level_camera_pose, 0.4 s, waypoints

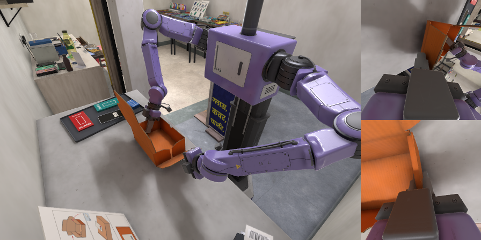R -176 639 711, -31 89 -33, -57 10 82, 13. L 14 562 441, -41 68 60, -39 -73 56, 0. Base. Camera 1465, 0 63 78, 100 0 0
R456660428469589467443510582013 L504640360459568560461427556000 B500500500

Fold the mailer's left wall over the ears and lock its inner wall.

R457660427463590475443500582006 L502641363465579550455439565000
